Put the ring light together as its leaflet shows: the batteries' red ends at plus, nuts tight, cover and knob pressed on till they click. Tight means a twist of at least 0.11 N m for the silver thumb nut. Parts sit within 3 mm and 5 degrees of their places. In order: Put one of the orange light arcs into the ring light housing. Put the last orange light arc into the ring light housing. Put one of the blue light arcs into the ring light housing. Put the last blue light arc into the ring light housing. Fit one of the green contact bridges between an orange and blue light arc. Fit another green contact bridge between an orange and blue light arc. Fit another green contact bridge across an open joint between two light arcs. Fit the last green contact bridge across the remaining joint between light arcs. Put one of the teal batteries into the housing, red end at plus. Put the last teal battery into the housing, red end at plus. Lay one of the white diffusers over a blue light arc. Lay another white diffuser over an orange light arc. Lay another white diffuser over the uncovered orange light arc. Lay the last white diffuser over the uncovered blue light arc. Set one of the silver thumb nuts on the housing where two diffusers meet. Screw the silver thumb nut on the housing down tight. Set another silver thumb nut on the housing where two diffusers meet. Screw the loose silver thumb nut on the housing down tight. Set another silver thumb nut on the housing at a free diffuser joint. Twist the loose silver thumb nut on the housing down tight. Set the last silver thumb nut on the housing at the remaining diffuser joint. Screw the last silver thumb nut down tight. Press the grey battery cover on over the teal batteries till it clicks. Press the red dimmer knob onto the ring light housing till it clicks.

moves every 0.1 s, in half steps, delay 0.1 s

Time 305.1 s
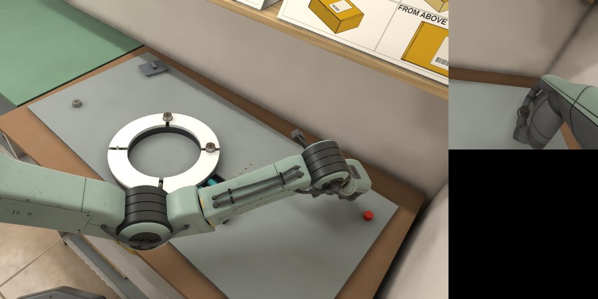C546 R573670382492597523594500533012t522534629i523576631m508554576r487552568e470642343

Re496492500
Re496488500
Re496486500
Re493484498
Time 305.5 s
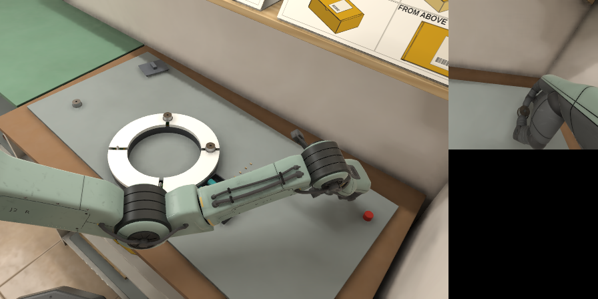C546 R573670382492597523594500533012t522534629i523576631m508554576r487552568e469640343

Re493480498
Re493478498
Re493476498
R500502500e493474498
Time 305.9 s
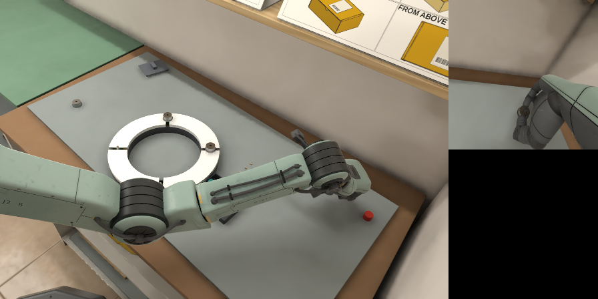C546 R573670382492597523594500533012t522534629i523576631m508554576r487552568e467635342

R500502500499500498500e493472498
Re493470498
Re493468498
Re495466498
